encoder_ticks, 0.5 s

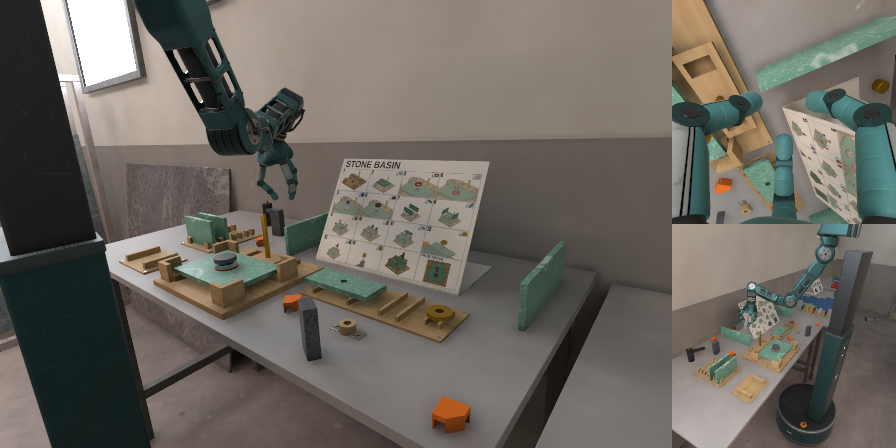R joints -31 24 86 34 -110 79, 440 272 187, 21 2 -98, 77 -62 15, 46, tips 0 -31 152, 27 16 153, -27 16 152. Torso joints 831. Base. Camera -130 -671 383, 60 76 -26, 77 -63 -7
1690,2317,3031,2439,792,2948,46,0,-31,152,27,16,153,-27,16,152,831,0,0,2048

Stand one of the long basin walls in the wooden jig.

1689,2311,3044,2439,788,2951,46,0,-31,152,27,15,153,-27,16,152,831,75,3,2098
